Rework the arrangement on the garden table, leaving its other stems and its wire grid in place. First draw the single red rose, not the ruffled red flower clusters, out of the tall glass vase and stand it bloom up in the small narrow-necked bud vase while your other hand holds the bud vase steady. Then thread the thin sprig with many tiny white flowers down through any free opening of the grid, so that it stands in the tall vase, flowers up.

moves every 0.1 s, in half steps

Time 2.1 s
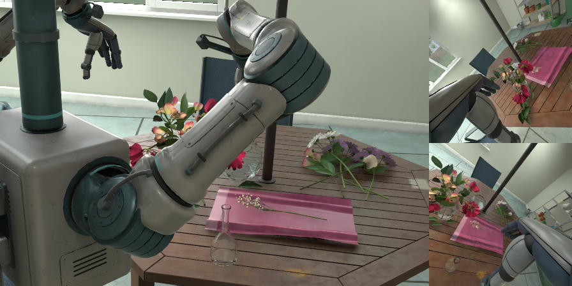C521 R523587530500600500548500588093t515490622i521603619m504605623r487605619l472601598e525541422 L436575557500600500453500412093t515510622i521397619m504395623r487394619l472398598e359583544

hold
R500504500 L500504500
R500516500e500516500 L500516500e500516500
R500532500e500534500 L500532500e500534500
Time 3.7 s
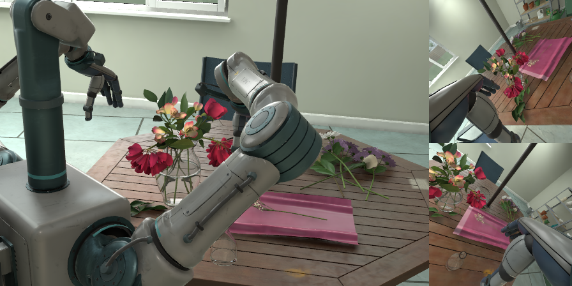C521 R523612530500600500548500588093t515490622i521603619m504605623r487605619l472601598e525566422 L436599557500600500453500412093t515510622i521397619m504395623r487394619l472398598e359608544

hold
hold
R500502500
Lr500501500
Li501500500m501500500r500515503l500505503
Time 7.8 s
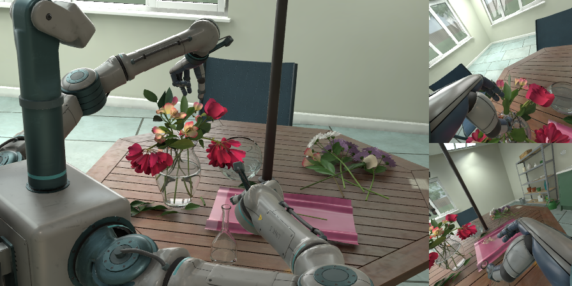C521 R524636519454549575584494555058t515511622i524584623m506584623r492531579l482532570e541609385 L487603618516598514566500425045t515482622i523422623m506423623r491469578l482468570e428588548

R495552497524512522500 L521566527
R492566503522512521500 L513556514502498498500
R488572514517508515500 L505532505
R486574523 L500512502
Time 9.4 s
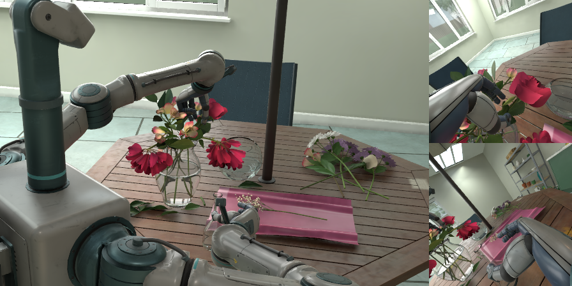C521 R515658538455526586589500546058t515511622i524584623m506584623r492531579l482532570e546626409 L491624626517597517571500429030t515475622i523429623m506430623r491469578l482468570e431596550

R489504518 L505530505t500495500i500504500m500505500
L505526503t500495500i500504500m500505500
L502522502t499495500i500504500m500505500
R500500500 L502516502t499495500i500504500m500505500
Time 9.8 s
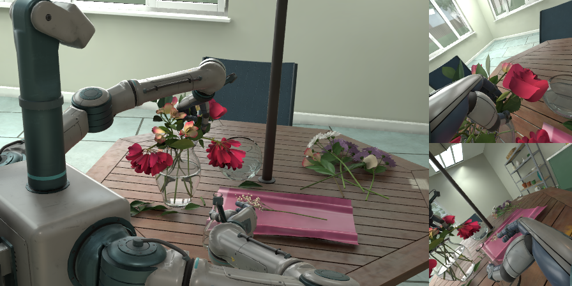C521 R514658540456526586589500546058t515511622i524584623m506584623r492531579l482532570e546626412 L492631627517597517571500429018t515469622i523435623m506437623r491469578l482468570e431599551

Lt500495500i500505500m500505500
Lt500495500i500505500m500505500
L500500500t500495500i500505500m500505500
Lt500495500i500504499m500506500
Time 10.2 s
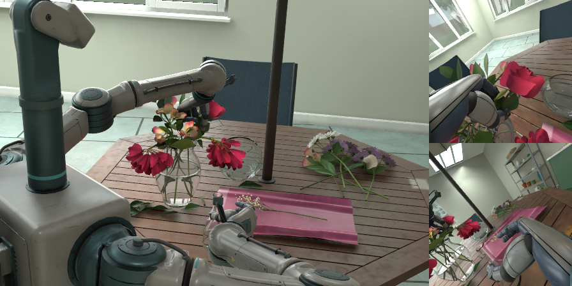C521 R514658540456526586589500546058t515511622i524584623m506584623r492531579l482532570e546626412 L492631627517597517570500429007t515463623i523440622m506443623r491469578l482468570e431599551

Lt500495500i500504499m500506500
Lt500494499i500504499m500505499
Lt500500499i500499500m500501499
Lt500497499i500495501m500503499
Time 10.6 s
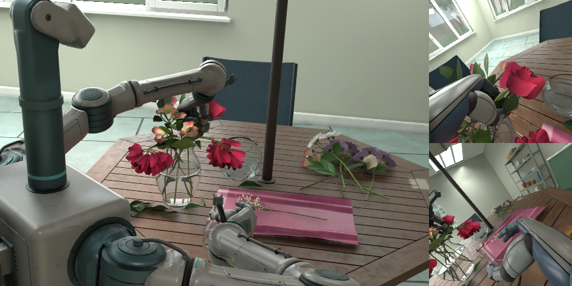C521 R514658540456526586589500546058t515511622i524584623m506584623r492531579l482532570e546626412 L492631627517597517570500429002t515461623i523443622m506446624r491469578l482468570e431599551

Lt501492497i500497501m500505498r500500498l501500499
Lt501488496i500501500m500507497r500501496l502500497
Lt501487495i499504499m499508496l502501496
Lm499509495r500501496l502501496
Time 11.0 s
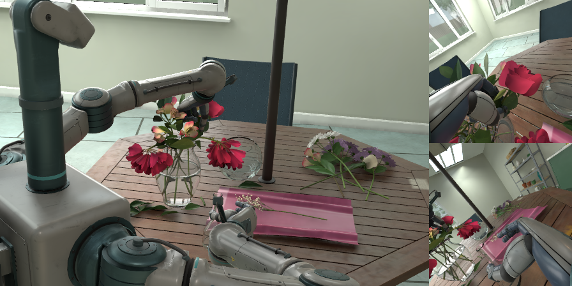C521 R514658540456526586589500546058t515511622i524584623m506584623r492531579l482532570e546626412 L492631627517597517570500429000t515458622i523441622m506446624r491470576l483469567e431599551

Lm499510495r500501496l502501496
Lr500501496l501501496
Lm499510496r500501496l501501496
Lr500501496l501500496
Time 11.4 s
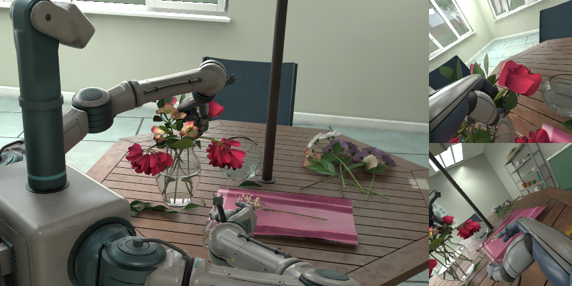C521 R514658540456526586589500546058t515511622i524584623m506584623r492531579l482532570e546626412 L492631627517597517570500429000t515458622i523441622m506446623r492471572l484470562e431599551

R498500502t500506500i500496500m500495500 Lt501487495i500503499m499511495r500501496
R496502511 L505492503t501485494i500504499m499512494r500501496
R489506520t500505500m500495500e498514521 L509482506r500501496l500500498
R486510527i500496500m500494500e495518531 L512470510500498498500r500500496
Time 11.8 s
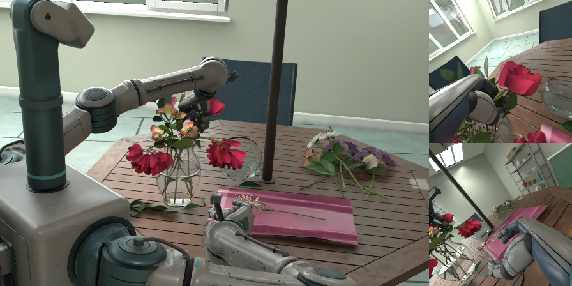C521 R512659543456526586589500546048t515517622i524581623m506579623r492531579l482532570e546628415 L493628628517597517571500429000t515458622i523442622m505446624r492472568l484470558e434599550

R485510531i500496500m500494500e496512535 L512460512503498495500r500500496l500499499
R485508531m500494500e496508535 L512448510507500493500
R484508527t500501500i500495500m500494500e496504533 L507438507512500488500
R487506520t500502500i500494500m500494500 L502432502514500485500r500500497
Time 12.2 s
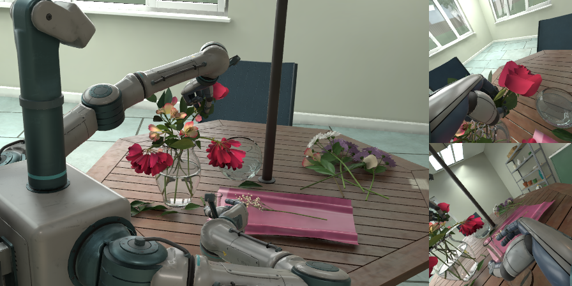C521 R509661549455526586589500546042t515517622i524577623m506572623r492531579l482532570e545630422 L495618630522595522571499429000t515458622i523442622m504446624r492472566l483469557e438595546

R492504514t500503500i500494500m500494500 L498430500515500483500
Rt500505500i500494500m500494500 L493424495517500481500
Rt500505500i500494500m500494500 L490422490517500481500e448472515
R500500500t500505500i500494500m500494500 L483416487517500481500e447476511
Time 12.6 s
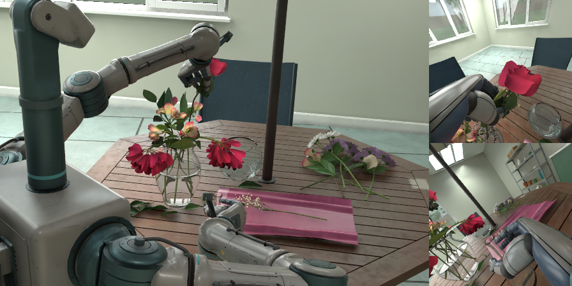C521 R509661551456526586589500546030t515522622i524569623m506564623r492531579l482532570e545630424 L495602629535588533571499429000t515458622i523442622m504446624r492472565l483469557e428589549

Rt500506500i500494500m500494500 L479416483517500481500e445476510
Rt500506499i500494499m500499499 L476416480515500483500
Rt500506499i500494499 L476414480514502485500
Rt500505499i500495499 L483412485510512488500t501486494m501513493r500499498
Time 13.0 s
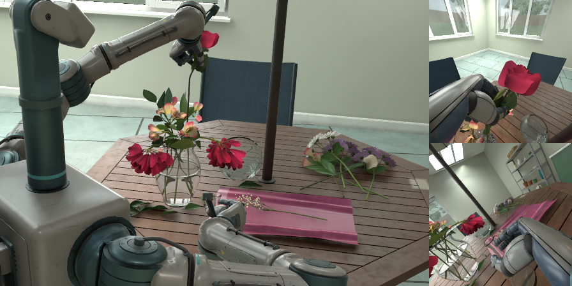C521 R508661551456526586589500546017t515529622i524561622m506562623r492531579l482532570e545630424 L490580625547577543569498428000t515458622i523442622m504446624r492472565l483469557e417583549

Rt500504500i500498500 L490416492506524491500
Rt500503501i500499500 L498430498503532493500e486492498
Rt500499500i500503500m500501500 L505444503501538496500
Rt500505498i499499500m500497499r500500498 L512458500500538498500
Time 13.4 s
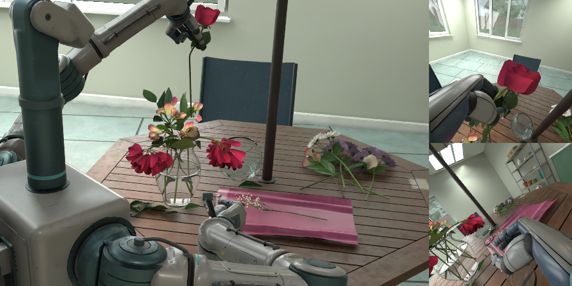C521 R508661551456526586589500546016t515531622i524561622m506563623r492531579l482532570e545630424 L490566624559574531549497413000t516458622i523442622m509447623r492471564l483469557e413580548

Rt501511496i499496499m500494498r500499496l501500497 L517462491500538500500
Rt501515494i499493498m500492497l502499496 L520468476500538500500
Rt501514495r500499496 L524476463500536498500
Ri499494498m500492497r500499496l502499496 L527486448502536498500
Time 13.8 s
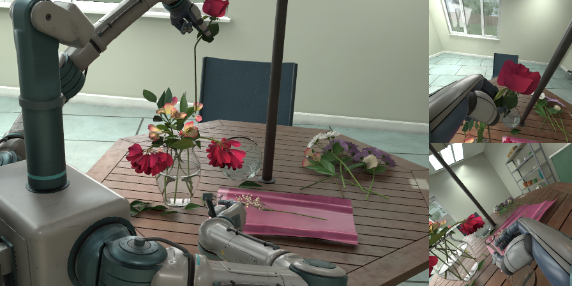C521 R508661551456526586589500546012t515534621i523560622m506561622r492530575l483531566e545630424 L495560617566574513523497403000t516458622i523442622m509447624r492471564l483469557e414579547

Rr500499496l501499496 L530494438500538500500e484512511
Ri499494499r500499496l501499496 L535498431500538500500e490514510
R500500500r500499496l501499496 L536500429500538500500e491512508
Rr500499496 L534504427498538500500
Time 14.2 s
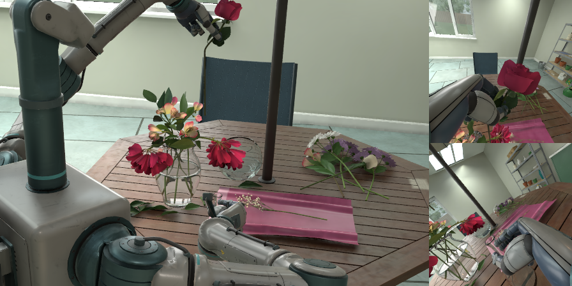C521 R508661551456526586589500546012t515534621i523559622m507561622r492529571l484530561e545630425 L503560602566575494494498400000t516458622i523442622m509447624r492471564l483469557e411581549

Rr500499496 L528508428498538498500
Rt502513495r500499496l500501499 L524512431500536498500
L522518431500538500500
Rr500500496l500501499 L518522432498538500500e494522511
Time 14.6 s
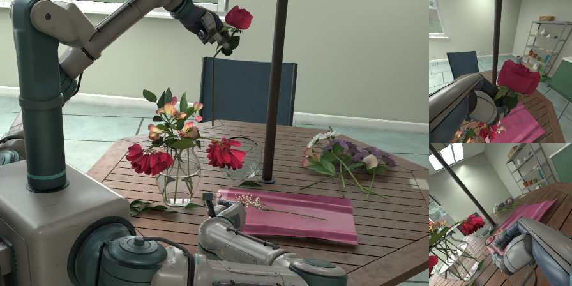C521 R508661551456526586589500546011t515533621i523559622m507561622r492528568l484530559e545630425 L508562587563575478469498405000t516458622i523442622m509447624r492471564l483469557e408584551

L516524432498538500500t499487494m496514492e496526513
Rl500501499 L513530433498538500500
L510534431498538500500
Rm499493497r500500497 L508536430500538500500
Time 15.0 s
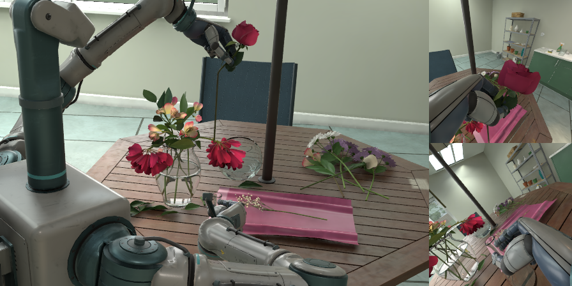C521 R508661551456526586589500546011t515533621i523559622m507561622r492528566l483531557e545630425 L512569572554575461444498417000t516458622i523442622m508447623r492471564l483469557e406589554

L508536432500538498500
L510542431498538500500e500530510
L510548431498536500500e506532511
L511556437498528500500e500532510
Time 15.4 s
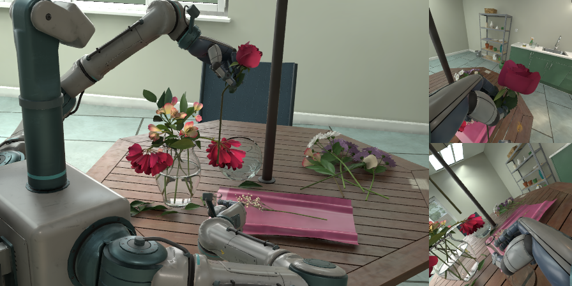C521 R508661551456526586589500546011t515533621i523559622m506561622r492528564l483531557e545630425 L514579554540574447422498438000t516458622i523442622m508447623r492471564l483469557e406595556

L509560450500518500500e494530509
L508554466500510500500
L504540479
L502522489
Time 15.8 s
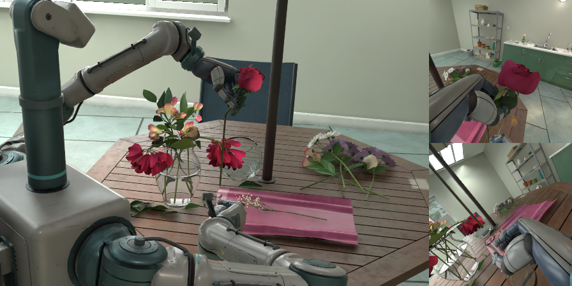C521 R508661551456526586589500546011t515533621i523559622m506561622r492528564l483531557e545630425 L516590547537574444418498443000t516458622i523442622m508447623r492471564l483469557e404601558

hold
hold
hold
L496508501502500500500
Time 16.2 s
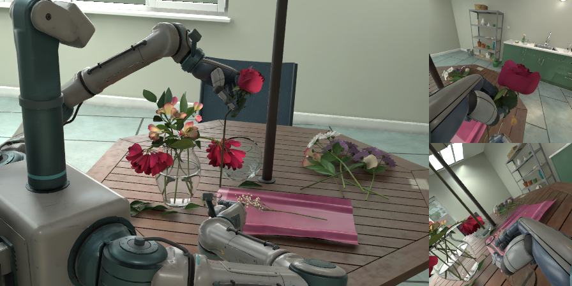C521 R508661551456526586589500546011t515533621i523559622m506561622r492528564l483531557e545630425 L516590547537574444418498443000t516458622i523442622m508447623r492471564l483469557e403601558

L492518499504500497500
L488526500506500497500
L486532500506500497500
L490534500504500497500
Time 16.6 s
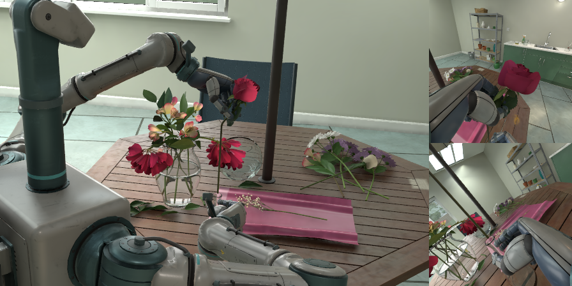C521 R508661551456526586589500546011t515533621i523559622m506561622r492528564l483531557e545630425 L513597547538576447418502443000t516458622i523442622m508447623r492471564l483469557e399603558

L496536499502500500500
L500540500e494522503
L502544500
L500552500
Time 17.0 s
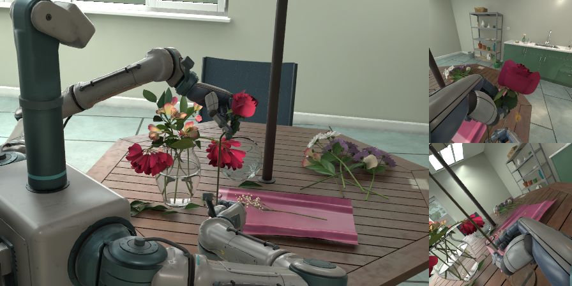C521 R508661551456526586589500546011t515533621i523559622m506561622r492528564l483531557e545630425 L513606547538576448418502443000t516458622i523442622m508447623r492471564l483469557e396608559

L498556500
L498562500
L500568500
L500568500
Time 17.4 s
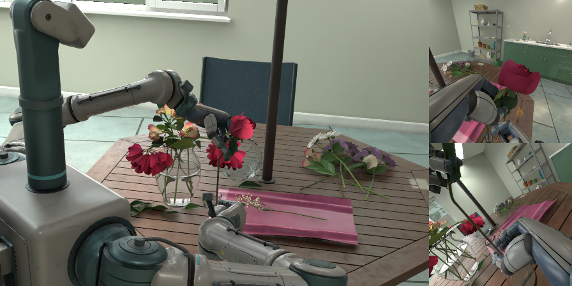C521 R508661551456526586589500546011t515533621i523559622m506561622r492528564l483531557e545630425 L513620547538576448418502443000t516458622i523442622m508447623r492471564l483469557e392612559

L500560498e488526500
L500548500
L500536500
L500526500
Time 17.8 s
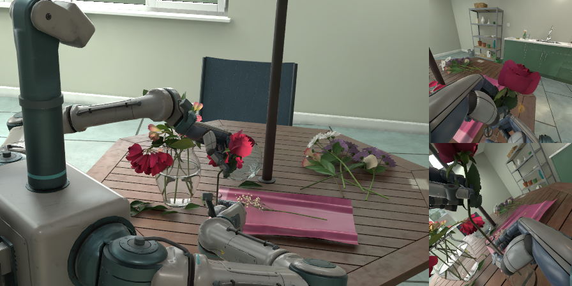C521 R508661551456526586589500546011t515533621i523559622m506561622r492528564l483531557e545630425 L513630547538576448418502443000t516458622i523442622m508447623r492471564l483469557e390616559

L500516500
L500508500
hold
Lt499488495i500503499
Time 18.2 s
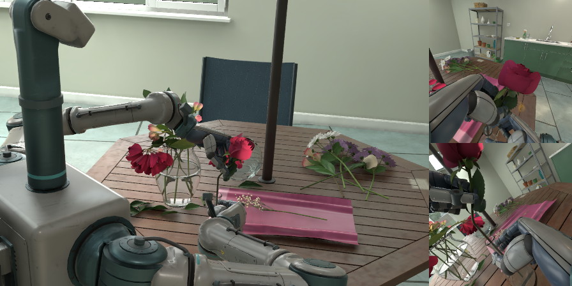C521 R508661551456526586589500546011t515533621i523559622m506561622r492528564l483531557e545630425 L513632547538576448418502443000t516458622i523442622m508447623r492471564l483469557e390617559

hold
Lt499491497i500502500m498510495l501500500
Lt500497499i500501500m499504498r500500499l501500500
Lt500501500i500499500m500499500r500500501l500500501
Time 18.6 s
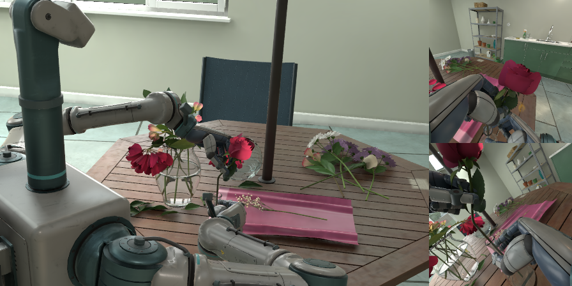C521 R508661551456526586589500546011t515533621i523559622m506561622r492528564l483531557e545630425 L513632547538576448418502443000t516459622i524441622m507447623r492471564l483469556e390617559

Lt500503500i500495501m500497500r499500500l500500501
Lt499505500i500496500m500495500r499500500
Lt499516499i501485500m501485499r500500503l500500506
Lt499516500i500488500m499485499r500500503l500500505
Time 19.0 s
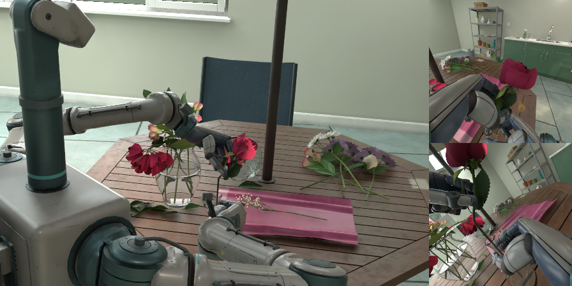C521 R508661551456526586589500546011t515533621i523559622m506561622r492528564l483531557e545630425 L513632547538576448418502443019t516468622i524431623m508437623r492471567l483469559e390617559

Lt499511500m499489499r500498509l500499509
Lt499503500i499500500l500500504
Li500504500m499500500r499498506l500500503
Lt500499500i500504500l500500502
